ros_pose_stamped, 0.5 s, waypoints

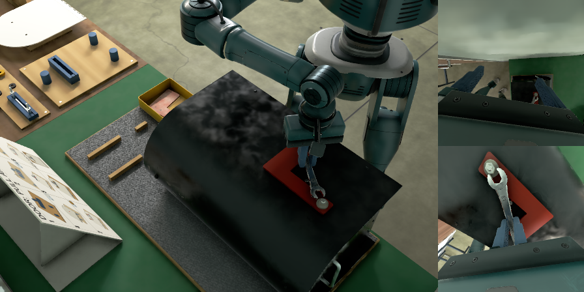R 479 -104 288, 1 1 -100, 35 -94 -1, 12. L 559 162 600, 13 31 -94, 66 -74 -15, 110. Base. Camera 1154 -137 1106, -63 -15 -77, -23 97 0
right_pose: {position: {x: 0.4786, y: -0.1042, z: 0.2879}, orientation: {x: -0.984, y: -0.178, z: -0.004, w: 0.004}}
right_gripper: {position: 0.0122}
left_pose: {position: {x: 0.5591, y: 0.1620, z: 0.5998}, orientation: {x: -0.925, y: -0.341, z: -0.114, w: 0.126}}
left_gripper: {position: 0.1100}
base: {forward: 0.0000, left: 0.0000, turn_left: 0.000}

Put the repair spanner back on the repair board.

right_pose: {position: {x: 0.4458, y: -0.1761, z: 0.3171}, orientation: {x: -0.993, y: -0.122, z: -0.003, w: 0.002}}
right_gripper: {position: 0.0000}
left_pose: {position: {x: 0.5591, y: 0.1622, z: 0.5996}, orientation: {x: -0.925, y: -0.341, z: -0.114, w: 0.126}}
